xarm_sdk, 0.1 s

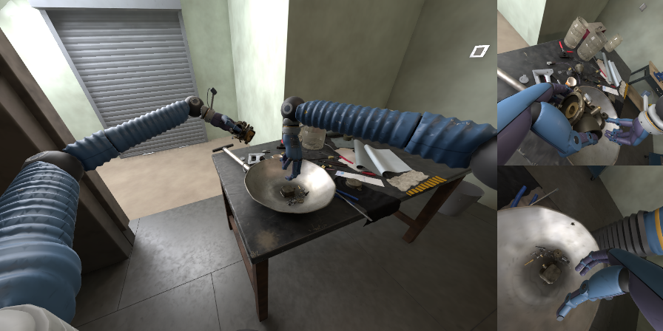R 731 168 149, 18 35 -92, -75 -56 -36, 77, tips 15 -5 142, 24 88 142, 6 88 142, -9 32 71. L 754 367 278, -24 -93 -29, -83 4 55, 76, tips 12 -11 142, 22 -102 141, 8 -102 140, -10 -96 138. Camera 146 44 539, 75 38 -54, 42 -91 -6
right.set_servo_cartesian([731.1, 168.0, 148.9, -158.5, 9.3, -49.8])
right.set_gripper_position(565)
right.move_thumb(15.1, -4.5, 141.8)
right.move_index(23.9, 87.8, 141.9)
right.move_middle(6.4, 87.7, 142.1)
right.move_ring(-8.9, 31.6, 70.6)
left.set_servo_cartesian([753.9, 367.0, 278.2, 118.3, -51.5, -37.2])
left.set_gripper_position(557)
left.move_thumb(12.1, -11.0, 142.2)
left.move_index(21.9, -102.3, 141.5)
left.move_middle(8.3, -101.8, 140.2)
left.move_ring(-10.5, -95.9, 137.9)

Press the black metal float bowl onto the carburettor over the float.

right.set_servo_cartesian([732.0, 162.4, 134.7, -167.8, 6.0, -50.6])
right.set_gripper_position(566)
right.move_thumb(15.1, -5.3, 141.5)
right.move_index(23.8, 87.4, 141.9)
right.move_middle(6.4, 87.9, 142.2)
right.move_ring(-8.9, 31.6, 70.7)
left.set_servo_cartesian([753.4, 367.7, 279.7, 118.5, -51.6, -37.5])
left.set_gripper_position(449)
left.move_thumb(16.4, -46.4, 136.4)
left.move_index(21.3, -68.7, 141.3)
left.move_middle(6.3, -83.5, 138.5)
left.move_ring(-10.5, -99.9, 137.9)
